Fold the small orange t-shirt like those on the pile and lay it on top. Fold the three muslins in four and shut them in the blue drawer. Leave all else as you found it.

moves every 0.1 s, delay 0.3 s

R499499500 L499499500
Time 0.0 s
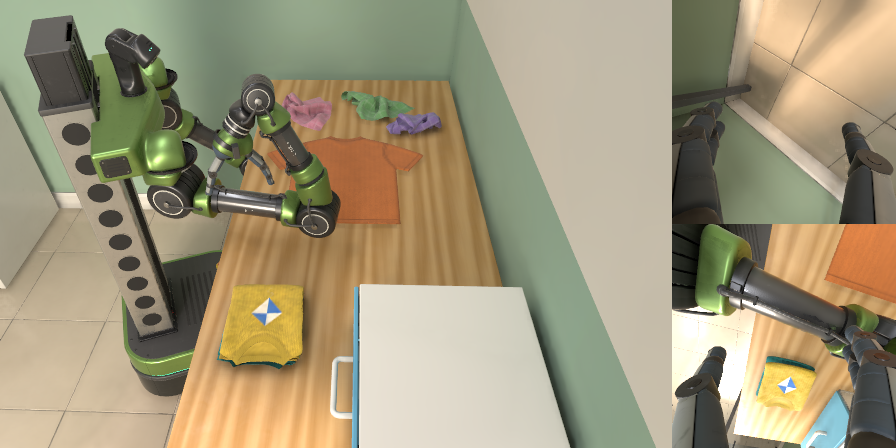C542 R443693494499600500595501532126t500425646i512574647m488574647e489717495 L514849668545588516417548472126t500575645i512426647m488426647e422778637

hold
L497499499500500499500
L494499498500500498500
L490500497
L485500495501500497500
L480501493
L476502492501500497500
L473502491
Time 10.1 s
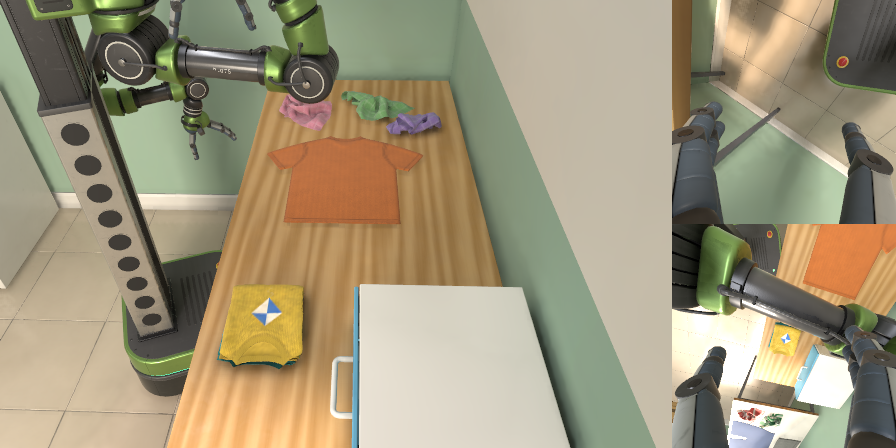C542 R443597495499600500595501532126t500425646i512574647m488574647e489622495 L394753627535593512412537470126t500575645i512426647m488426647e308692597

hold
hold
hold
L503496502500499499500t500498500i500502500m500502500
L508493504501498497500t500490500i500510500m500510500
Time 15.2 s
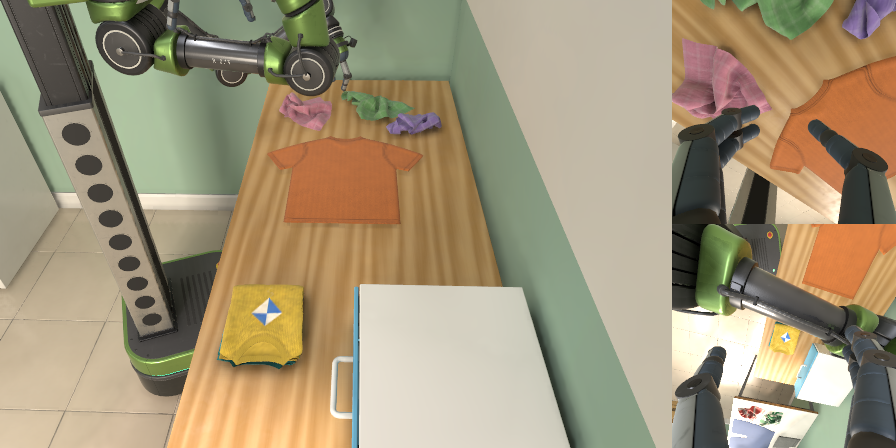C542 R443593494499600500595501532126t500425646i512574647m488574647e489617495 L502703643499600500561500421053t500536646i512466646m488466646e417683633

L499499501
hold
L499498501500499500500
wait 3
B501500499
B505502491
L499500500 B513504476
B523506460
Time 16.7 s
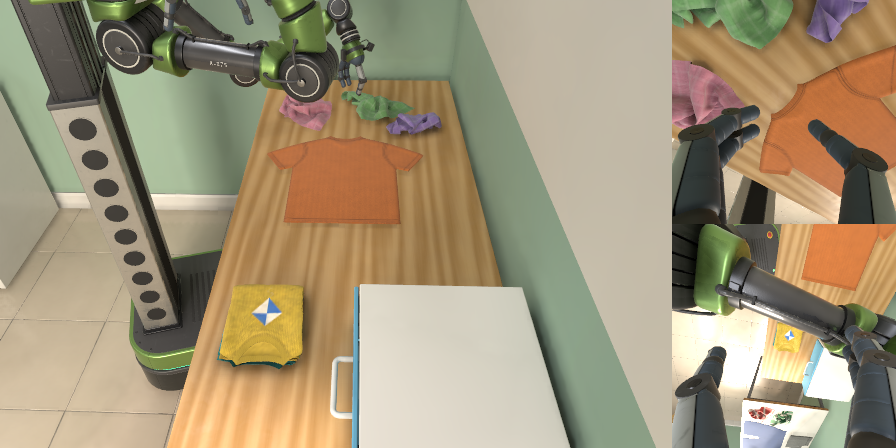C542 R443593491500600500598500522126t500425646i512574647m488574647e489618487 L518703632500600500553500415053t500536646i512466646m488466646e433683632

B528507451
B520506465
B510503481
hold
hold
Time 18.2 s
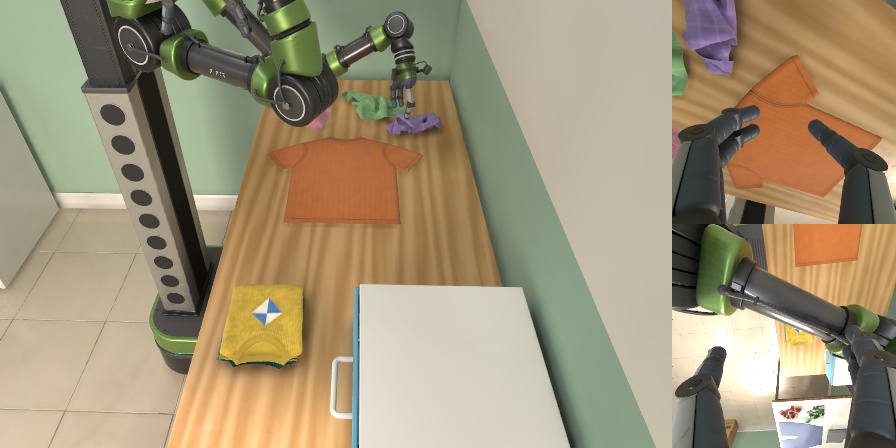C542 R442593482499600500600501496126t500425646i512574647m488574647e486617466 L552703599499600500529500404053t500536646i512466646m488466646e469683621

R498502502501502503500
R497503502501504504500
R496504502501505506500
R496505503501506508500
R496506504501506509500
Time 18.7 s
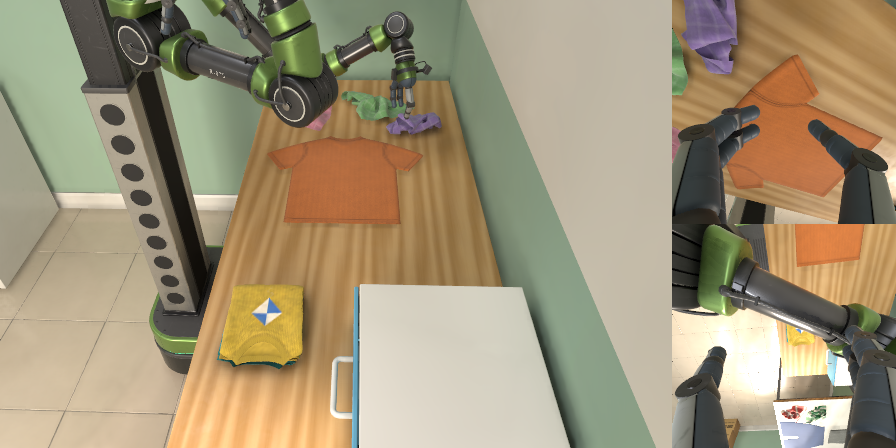C542 R442593482498600500600502495126t500425646i512574647m488574647e486618466 L552703599499600500529500404053t500536646i512466646m488466646e469683621

R496507504501507511500
R495507505501508513500
R494508505501509515500
R493508506501509517500
R493507507501509518500
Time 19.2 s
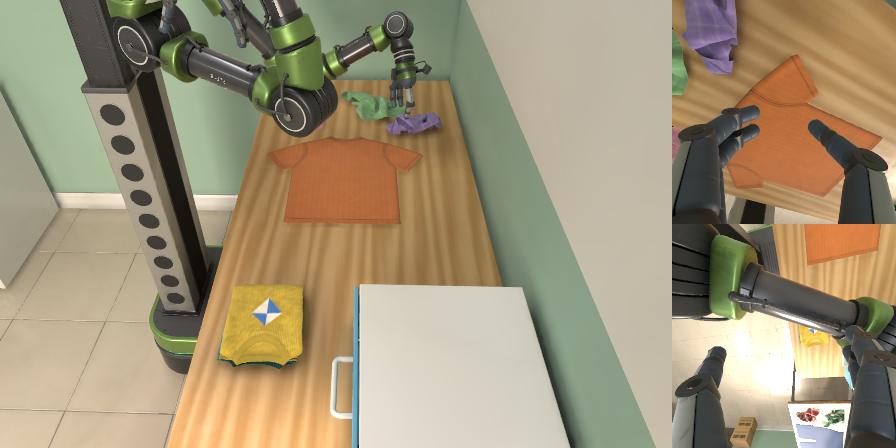C542 R441596483487599503598514487126t500425646i512574647m488574647e486625468 L552703599499600500529500404053t500536646i512466646m488466646e469683621

R493506508500509520500
R493505508499510522500
R493504509499510525500
R493503509499510527500
R494502510499509528500
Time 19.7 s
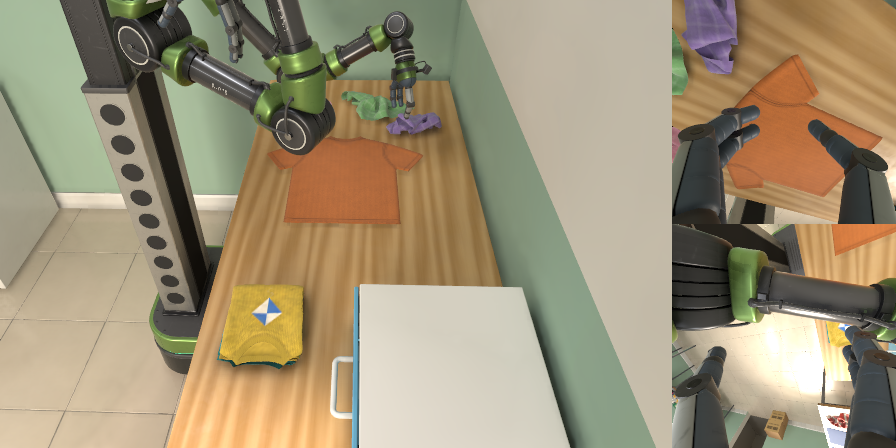C542 R438599485464593507589537475126t500425646i512574647m488574647e484638472 L552703599499600500529500404053t500536646i512466646m488466646e469683621

R495500510498508530500
R497497511497507532500
R499495511496506534500
R502493511496504536500
R505492511496503538500
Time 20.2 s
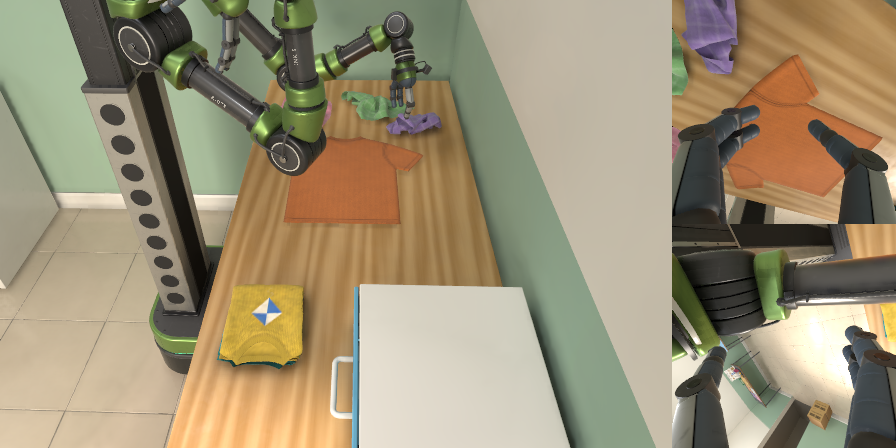C542 R435600489432573513565567463126t500425646i512574647m488574647e479656478 L552703599499600500529500404053t500536646i512466646m488466646e469683621

R509491510496501540500
R514491510496500541500
R519491509497498542500
R525492508497497543500
R530495507498495545500
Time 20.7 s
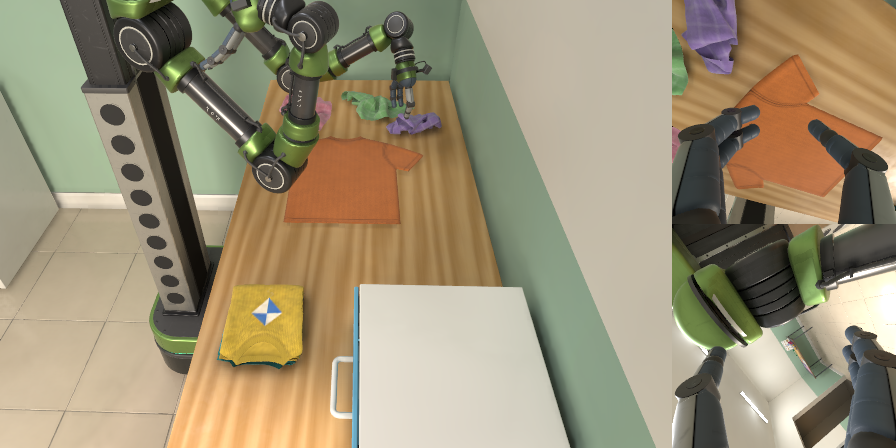C542 R436596493406530514521587456126t500425646i512574647m488574647e467676489 L552703599499600500529500404053t500536646i512466646m488466646e469683621

R535499506498493546500
R540504506500491546500
R545510506501490547500
R552516506503489549500
R564519508506490553500
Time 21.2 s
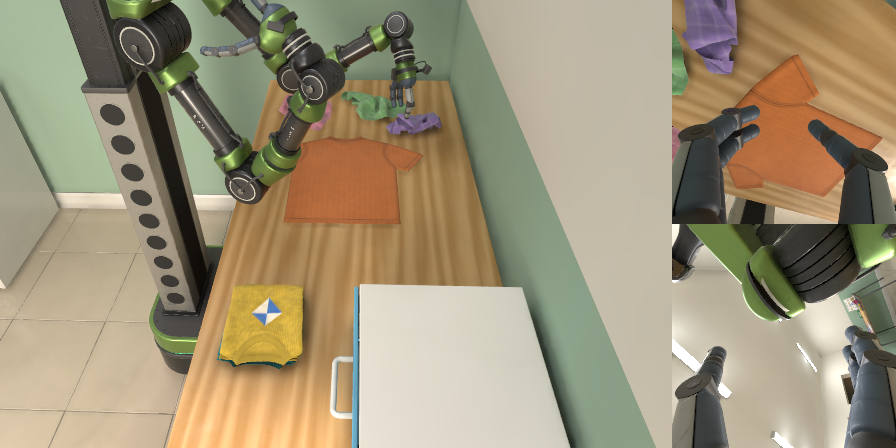C542 R447592496406468509468581452126t500425646i512574647m488574647e446693500 L552703599499600500529500404053t500536646i512466646m488466646e469683621

R574517510508495554500
R578512511510502550500
R576507510510508544500
R572505506510513538500
R565507501510516535500
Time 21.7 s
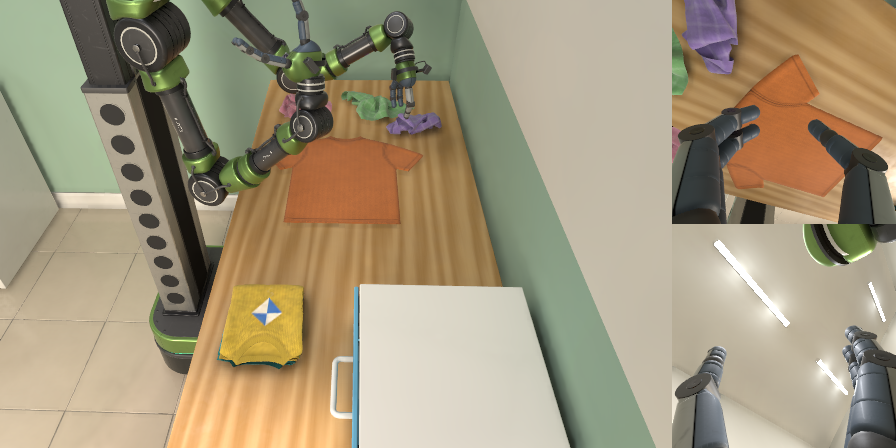C542 R473596499450413494428545448126t500425646i512574647m488574647e419703511 L552703599499600500529500404053t500536646i512466646m488466646e469683621

R558511496511518533500
R548515491512520531500
R539519486513522529500
R530523482514524526500
R520524477516524523500
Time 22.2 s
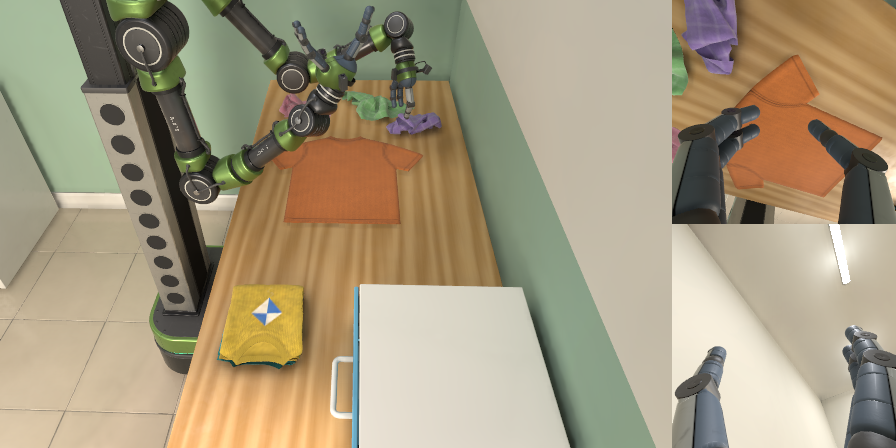C542 R504600500502402482406504466126t500425646i512574647m488574647e415703513 L552703599499600500529500404053t500536646i512466646m488466646e469683621

R510522470520523519500
R502520463527520515500
R498519457534515510500
R497521455541510506500
R497525459546506503500
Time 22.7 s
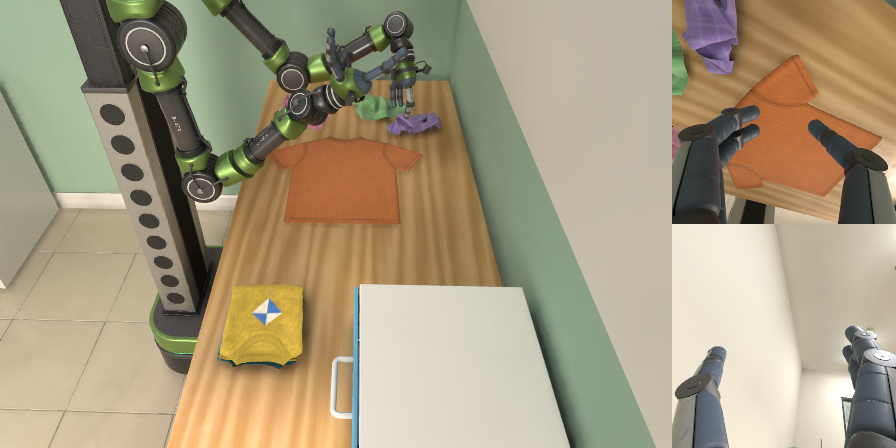C542 R517609491527414457404473495126t500425646i512574647m488574647e415703514 L552703599499600500529500404053t500536646i512466646m488466646e469683621

R498529467549504502500
R499533478549503502500
R499535490547502503500
R499537501545500505500
R503540512544498508500
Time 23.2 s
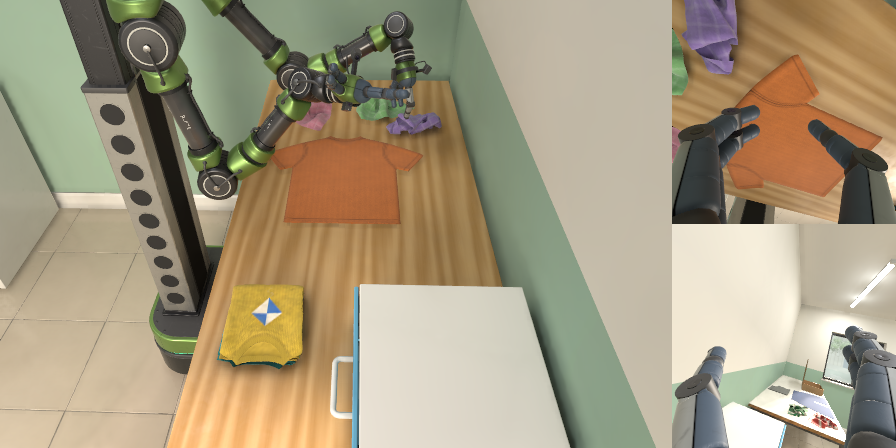C542 R517621473525454415406466491126t500425646i512574647m488574647e426702516 L552703599499600500529500404053t500536646i512466646m488466646e469683621

R514548524542494513500
R528557533538489518500
R539563538532484521500
R542565539527481522500
R540565538523480522500
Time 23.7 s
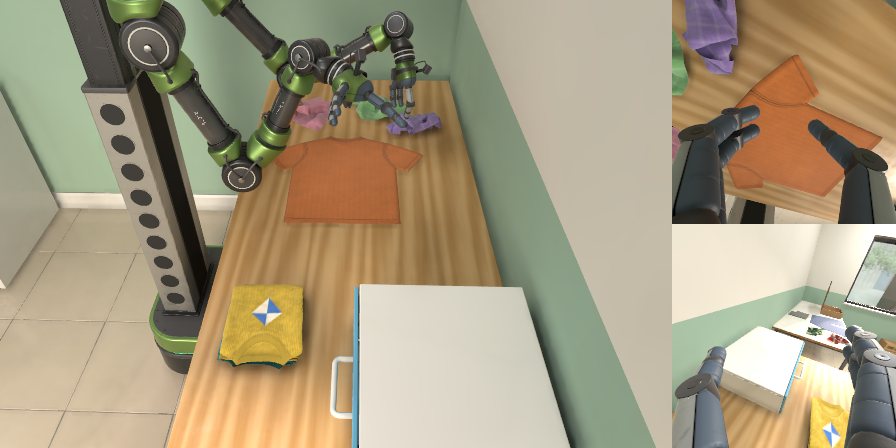C542 R519639473526517405409471469126t500425646i512574647m488574647e442697517 L552703599499600500529500404053t500536646i512466646m488466646e469683621

R534564537522481521500
R527562536521482520500
R520558535521483519500
R514553533520484518500
R509548532520485517500
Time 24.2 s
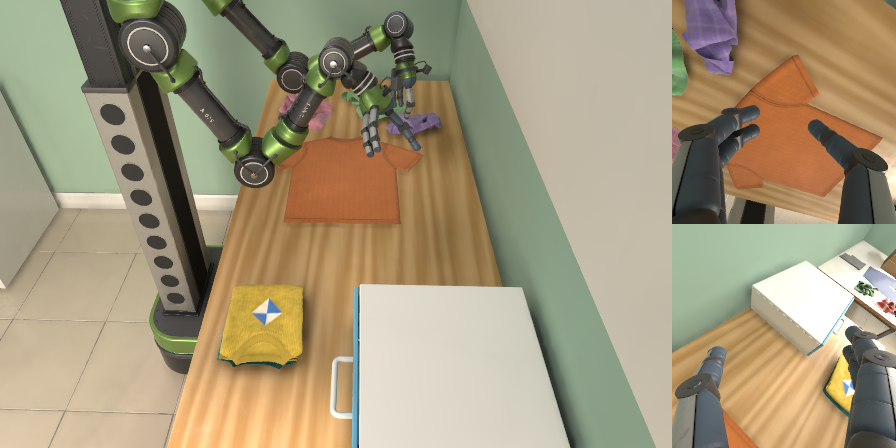C542 R535667489534561428431465437126t500425646i512574647m488574647e449693516 L552703599499600500529500404053t500536646i512466646m488466646e469683621

R504543531519487517500
R500538529519488516500
R497533526518489515500
R495528524517490513500
R494524522515491512500
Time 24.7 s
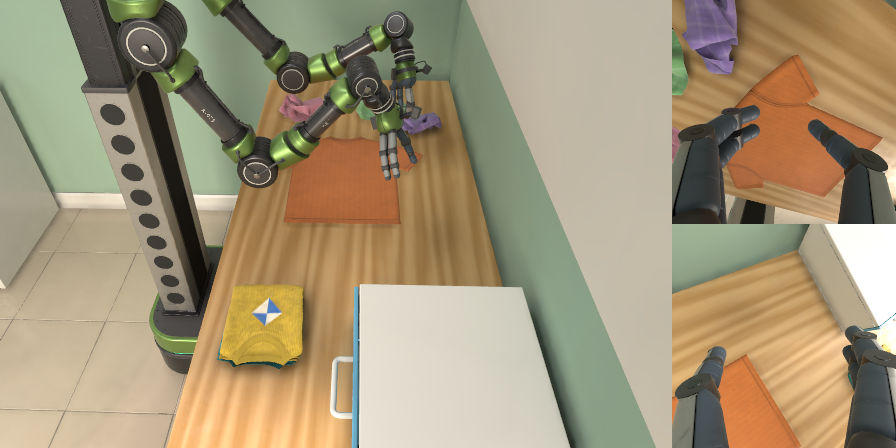C542 R542689504528586456456471415126t500425646i512574647m488574647e452692514 L552703599499600500529500404053t500536646i512466646m488466646e469683621

R493520520514493512500
R492517518513493511500
R492514516511494509500
R492511514510495508500
R493508511509496507500
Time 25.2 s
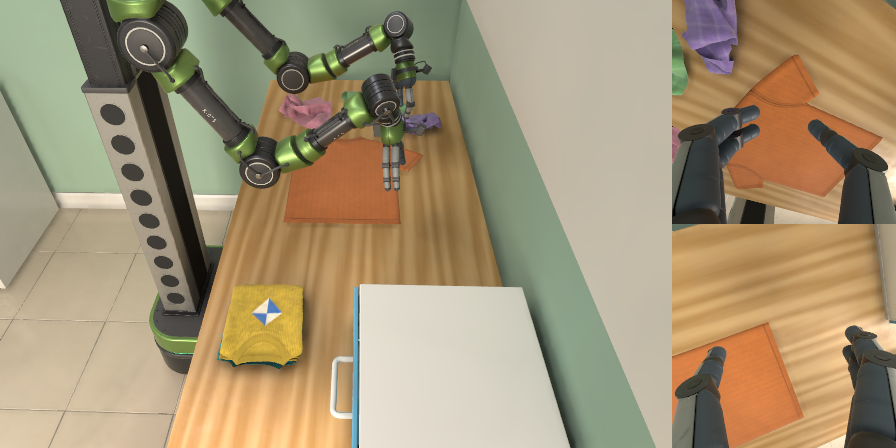C542 R540702515514597481473485405126t500425646i512574647m488574647e454690512 L552703599499600500529500404053t500536646i512466646m488466646e469683621

R494506509508497506500
R495505507506497504500
R496503506504498503500
R497502504503498502500
hold
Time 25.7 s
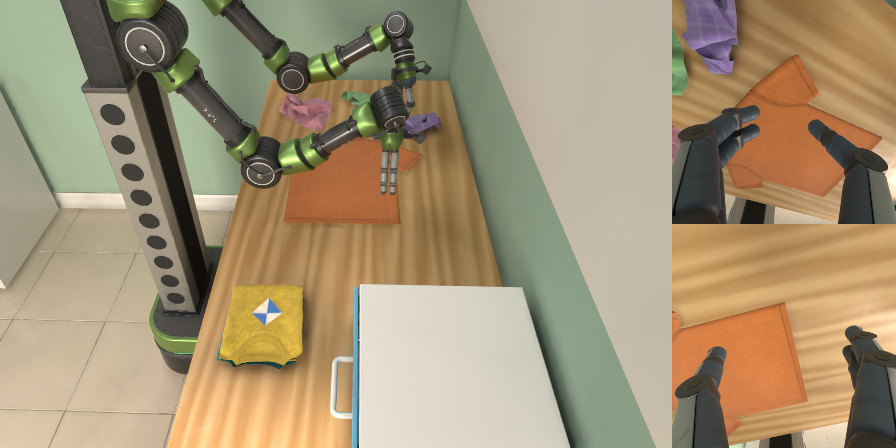C542 R537707521503600496481496402126t500425646i512574647m488574647e455690511 L552703599499600500529500404053t500536646i512466646m488466646e469683621

hold
hold
hold
hold
hold
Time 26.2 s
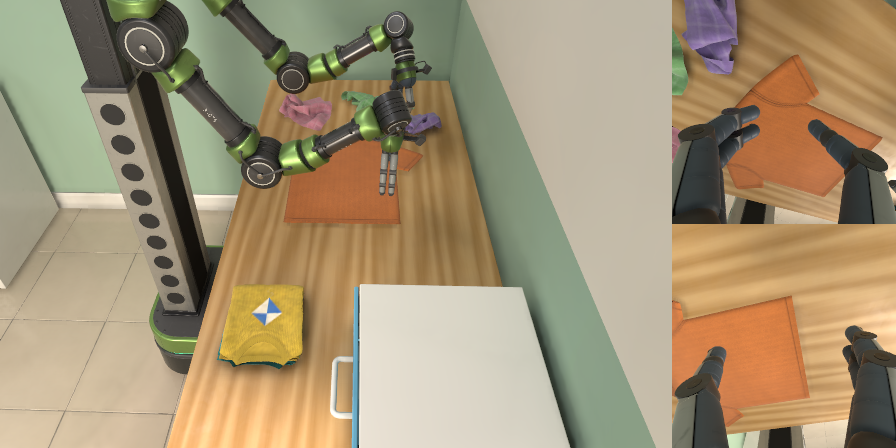C542 R536708523500600500484500401126t500425646i512574647m488574647e455689511 L552703599499600500529500404053t500536646i512466646m488466646e469683621

R498498500
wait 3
R499501501t500502500i500499500m500499500 L500501500t500498500i500501500m500501500
R500502501t500510500i500490500m500490500 L501502500500499500500t500495500i500505500m500505500
R501505501t500512500i500488500m500488500 L503505499t500495500
R503508501t500511500i500489500m500489500 L505508498500498500500t500495500i500505500m500505500
R504511501t500511499i500490499m500490499 L507512497500498500500t500495500i500505500m500505500
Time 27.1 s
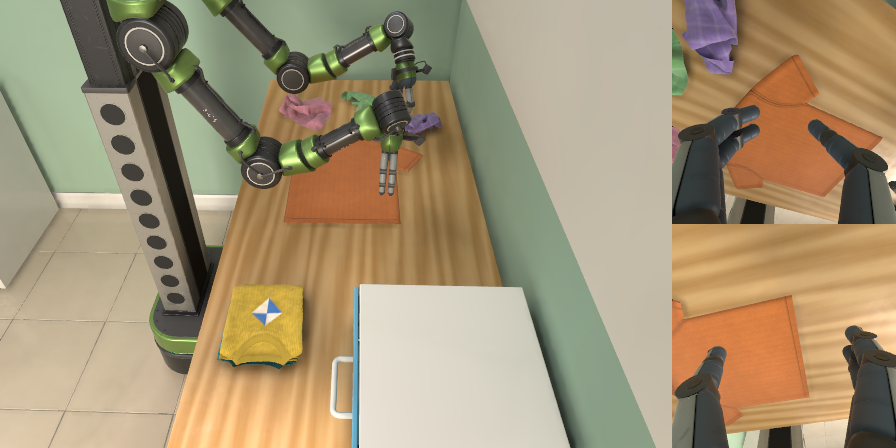C542 R536708523500600500484500401126t500425646i512574647m488574647e455689511 L552703599499600500529500404052t500535646i512466646m488466646e469683621

R505513502500499500500t500511500i500489500m500489500 L508514497500497499500t500497499i500502500m500502500
R505514502t500511500i500489500m500489500 L508515497500497499500t500491498i500507499m500507499
R504514502t500512500i500488500m500488500 L508515497500497499500t500498500i500501500m500501500
R504514501t500511500i500489500m500489500 L507516497500497500500t500494499i500505499m500505499
R504514501500499499500t500511500i500489500m500489500 L507516497500496500500t500503501i500499501m500499501
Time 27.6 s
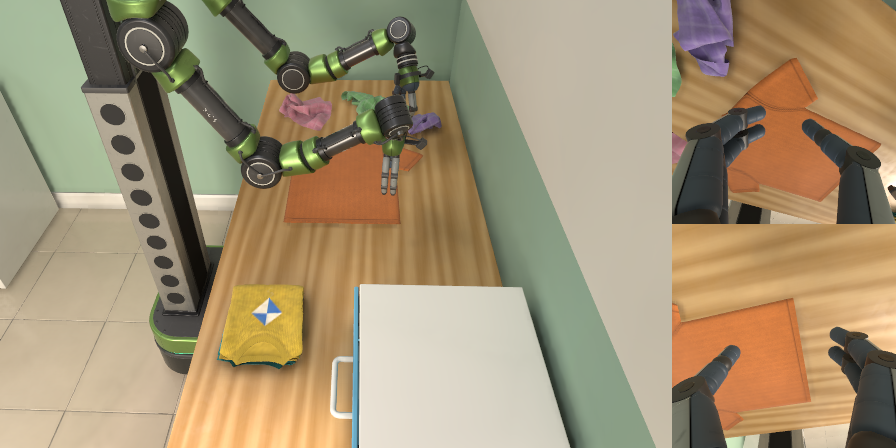C542 R537712523500600500484500401095t500443646i512556647m488556647e455690511 L555707598499600500531500405039t500528645i512472646m488472646e469683620

R504515501t500512500i500488500m500488500 L507516497500496500500
R503515502t500512500i500488500m500488500 L507516498500496499500
R503515502500499500500t500512500i500488500m500488500 L506516498500497499500i500499500m500499500
R502514502t500503499i500497499m500497499 L505517498500497499500
R502514501t500511497i500491498m500491498 L505517498500497500500
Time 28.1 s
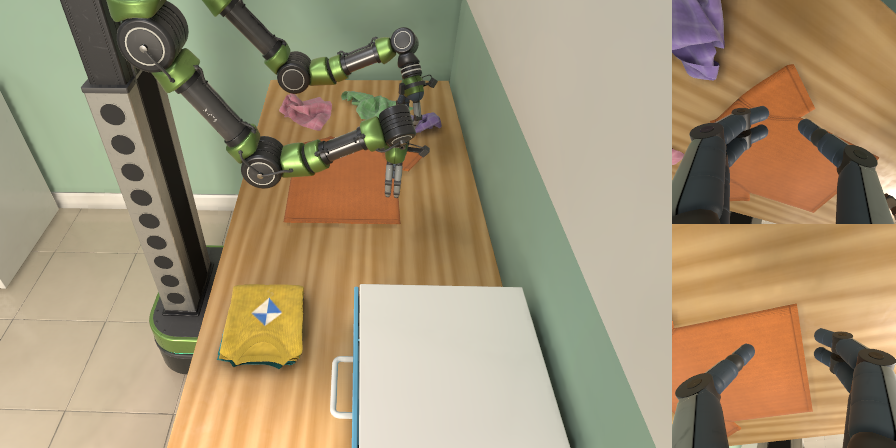C542 R540718524500600500485500401062t500460646i512539647m488539647e455690511 L558714596499600500536500407033t500525645i512475647m488475647e469683620

R502515501t500502500i500498500m500498500 L504517498500496500500
R502515501500499500500t500510498i500492499m500492499 L504517498500496499500
R502515501t500499501i500499501m500499501 L503518499500496499500
R501515501t500505499i500496499m500496499 L502518499500497499500
R500515500500499500500t500496502i500501501m500501501 L502518499500497500500
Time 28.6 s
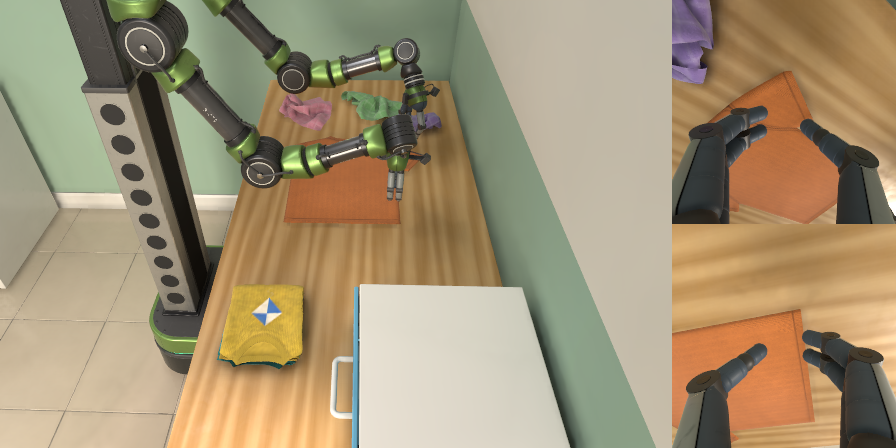C542 R541724524500600500486500401036t500474644i512527646m488527646e455690512 L561721596499600500540500409036t500527645i512474647m488474647e469682619

R500516500t500497501 L501518499500497500500
R499516500 L500518500500497500500
R499516500m500501500 L500518500500497499500
R499515500 L499518500
R499515500 L499518500
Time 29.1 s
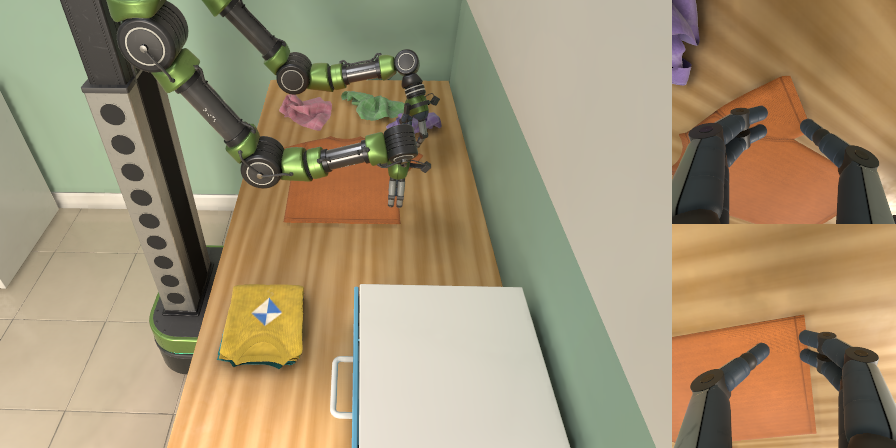C542 R542730525499600500487500401032t500475645i512525646m488525646e455690512 L562728595500600500545500410036t500527645i512474647m488474647e469683619

R499515500 L499518500
R499514500 L499517500
R499512500 L499515500
R499509500 L499511500
R499506500 L499507500
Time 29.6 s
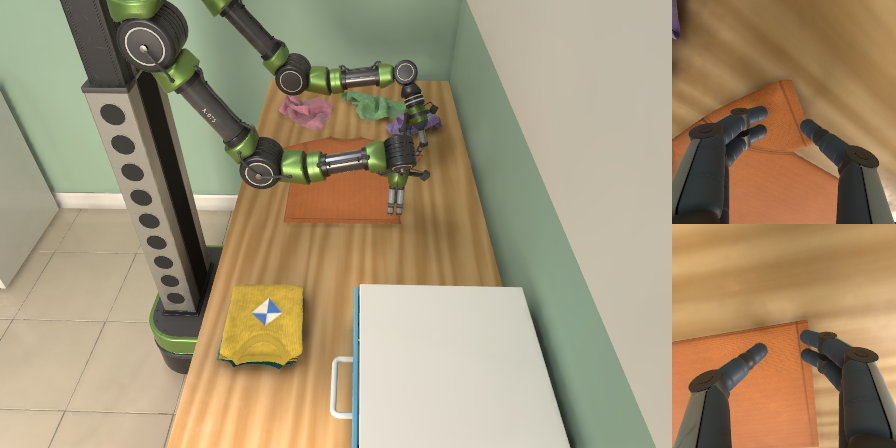C542 R542738524499600500488500401036t500473645i512526647m488526646e454690512 L563737595500600500547500412036t500527645i512474647m488474647e468684619

L499503500
hold
hold
hold
hold
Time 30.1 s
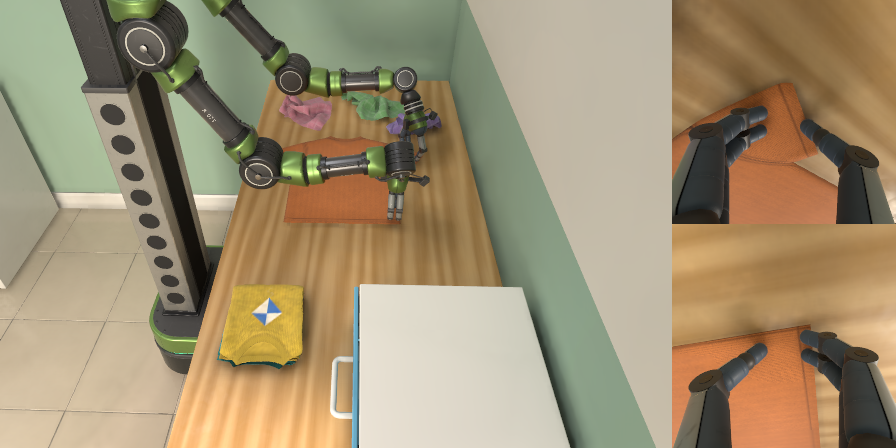C542 R542742524499600500488500401036t500473645i512526647m488526646e454690512 L563742595500600500547500412036t500527645i512474647m488474647e468684619

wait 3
R499502501 L499501500
R499504501 L499503500
R499505500 L499505500
R499505500 L499505500
L499504500
R499502500
hold
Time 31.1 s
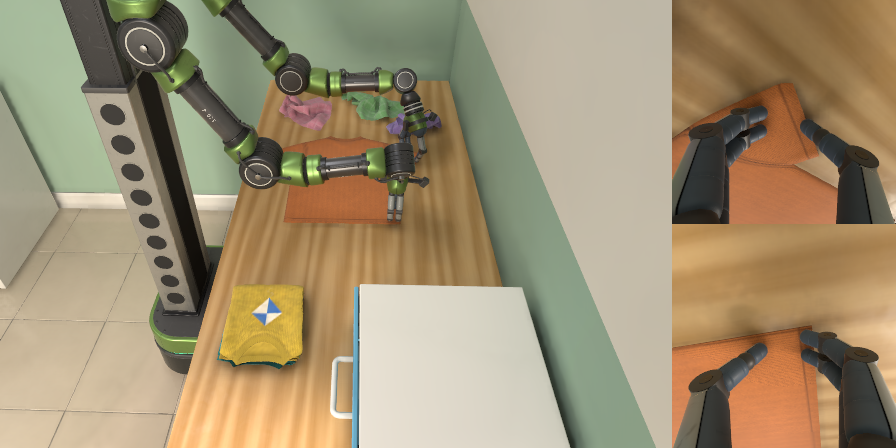C542 R542743525499600500488500401036t500473645i512526647m488526646e453691512 L563743595500600500547500412036t500527645i512474647m488474647e468684619

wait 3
R499500501 L498501501
R499500503t500506498i500495499m500496499 L497501502t500494499i500505499m500505499
R500501504t500514496i500489497m500490498 L497501503t500486496i500511497m500511497
R500500504t500522492i500483495m500483495 L497501504t500478492i500517495m500517495
R500500504t500520492i500483495m500483495 L497500504t500479492i500517495m500517495
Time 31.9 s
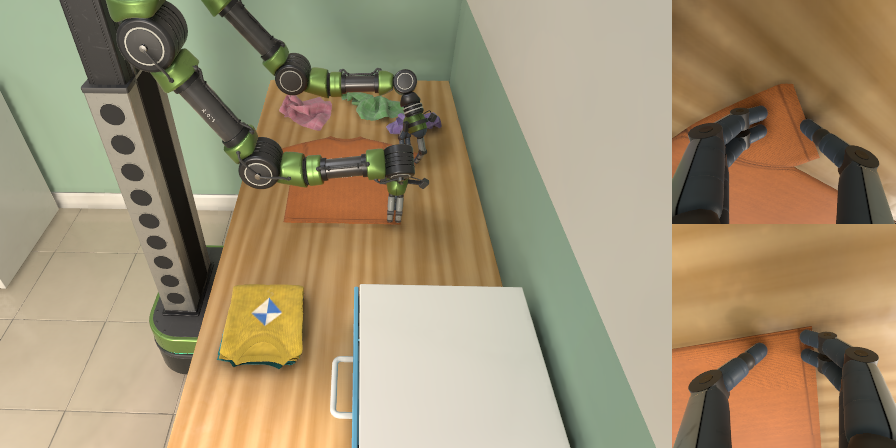C542 R542744524500600500488500401036t500473645i512526647m488526646e454690512 L563744595500600500547500412036t500527645i512474647m488474647e468684619

R499499504t500515494i500487496m500486496 L497499504t500485494i500513496m500513496
R499499504t500508498i500491498m500491498 L497499503i500509498m500509498
R499499504t500506500i500493499m500493499 L497499503t500495499i500507499m500507499
R499499504t500507498i500492498m500492498 L497499503t500494499i500507499m500508499
R500499504t500508497i500491497m500491497 L497499504t500493498i500508498m500508498
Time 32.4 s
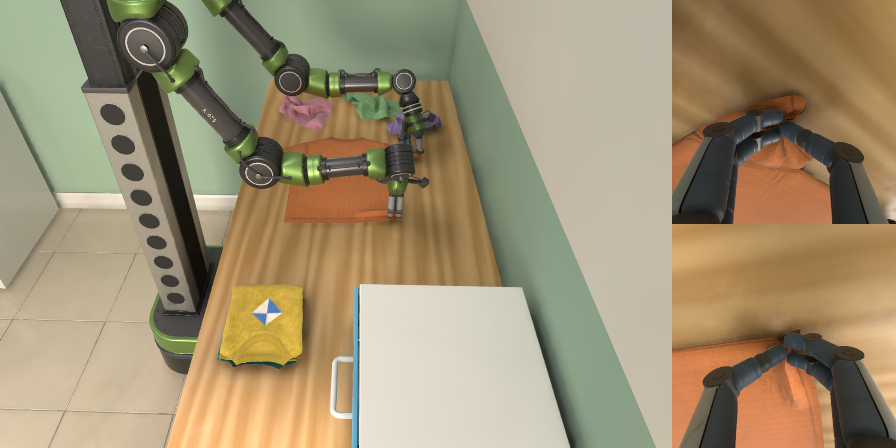C542 R542744526499600500488500401000t500495637i512508642m488509642e454690512 L562744596500600500547500412000t500503637i512492641m488492642e467685620

R500499504t500509496i500490496m500490496 L497499504t500492497i500508497m500509497
R500499504t500510496i500490496m500490496 L497500504t500491497i500509497m500510496
R499499504i500490496 L497500504t500491496
R499499504i500489496m500489496 L497500504t500491496i500509496m500509496
Rt500510495i500489495 Lt500490496i500510496m500509496
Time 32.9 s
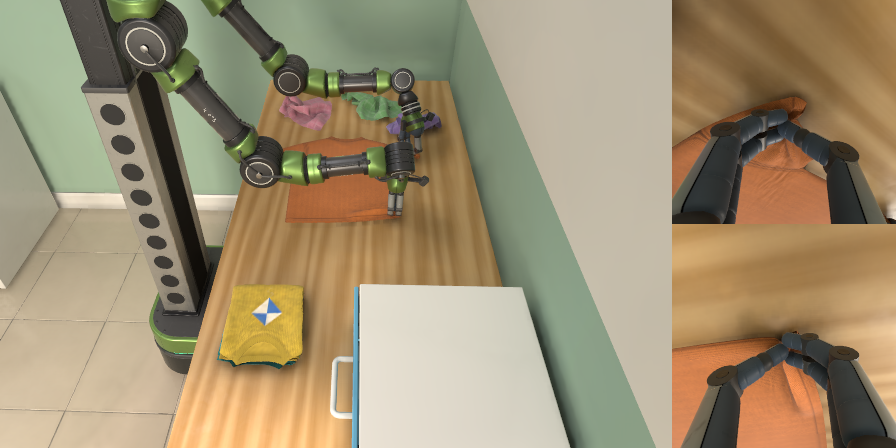C542 R542744528499600500488500401000t500496639i512506643m488507643e454690513 L561744598500600500547500412000t500502639i512495643m488494643e466685620

Rt500511495m500488495
Ri500488495 Lt500490495m500510496
L499499500t500490494i500511495m500511495
Rt500512494m500487494
Ri500488494 Lt500489494m500511495
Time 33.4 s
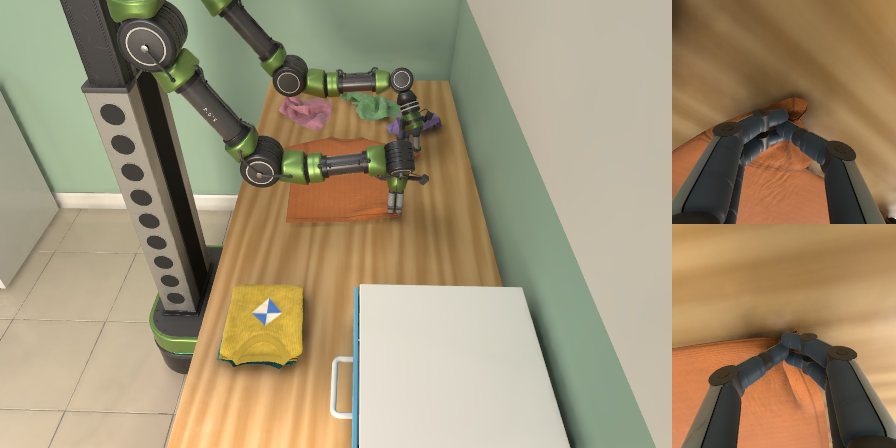C542 R542744529499600500488500401000t500496641i512506644m488507644e454690513 L560744599500600500547500412000t500500640i512496644m488496644e465686621

Li500511495
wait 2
R499499500500500499500 L498497500500501499500
R498497500500499498500 L496493500
R496493500500499496500 L493487500500503497500
R494490500500499494500 L490480500500504495500
R492486499500499492500i500488494 L486475500500505493500
R490484499499499491500 L483472500500506492500
R488483499499499491500 L480471500500506491500
